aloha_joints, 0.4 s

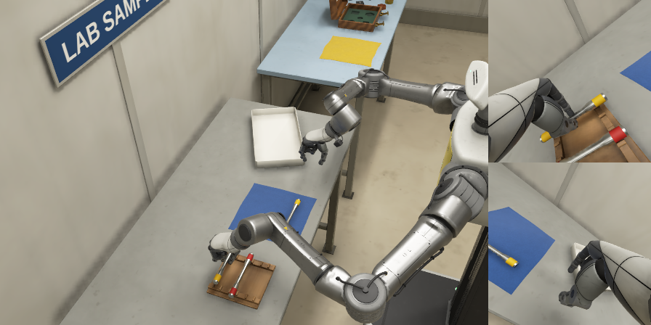R joints 71 37 -53 112 -133 100 -105, 570 -20 113, 0 0 -100, 100 0 0, 27, tips 14 21 134, 16 81 135, 7 47 80, -11 43 71. L joints 36 69 -32 98 57 -63 34, 695 480 67, 0 0 -100, -100 -2 0, 0, tips 17 -39 134, 17 -63 135, 7 -47 72, -11 -44 64. Torso joints 691. Base. Camera 211 1315 1305, 33 -68 -66, -92 -39 -5
[0.630, 1.211, -0.567, 1.713, 0.991, -1.096, 0.594, 0.00, 0.017, -0.039, 0.134, 0.017, -0.063, 0.135, 0.007, -0.047, 0.072, -0.011, -0.044, 0.064, 1.238, 0.646, -0.929, 1.947, -2.325, 1.743, -1.826, 0.26, 0.014, 0.021, 0.134, 0.016, 0.081, 0.135, 0.007, 0.047, 0.080, -0.011, 0.043, 0.071, 0.691, 0.000, 0.000, 0.000]

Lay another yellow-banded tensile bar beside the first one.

[0.640, 1.165, -0.591, 1.896, 0.879, -1.216, 0.782, 0.00, 0.018, -0.052, 0.130, 0.019, -0.051, 0.131, 0.007, -0.048, 0.068, -0.011, -0.046, 0.061, 1.237, 0.646, -0.929, 1.947, -2.325, 1.743, -1.826, 0.26, 0.013, 0.021, 0.134, 0.017, 0.081, 0.135, 0.007, 0.047, 0.081, -0.011, 0.043, 0.072, 0.690, 0.000, 0.000, 0.000]
